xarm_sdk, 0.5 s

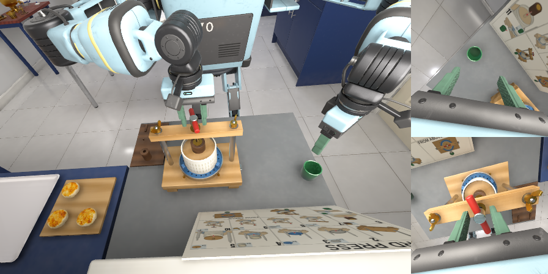R 484 -94 991, 0 0 -100, -4 -100 0, 42. L 549 249 932, 0 0 -100, 53 -85 0, 78. Base. Camera 829 -61 1340, -63 -2 -77, 7 99 -8
right.set_servo_cartesian([483.7, -94.4, 991.1, 179.9, 0.1, -2.3])
right.set_gripper_position(322)
left.set_servo_cartesian([549.3, 248.5, 932.4, 179.9, 0.2, 31.8])
left.set_gripper_position(599)
base.move(0.0, 0.0, 0.0)

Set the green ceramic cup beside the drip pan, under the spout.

right.set_servo_cartesian([483.4, -102.2, 1023.6, 179.8, 0.1, -2.0])
left.set_servo_cartesian([547.0, 254.4, 892.9, 179.9, 0.2, 30.5])
base.move(-0.1, 0.0, 0.0)
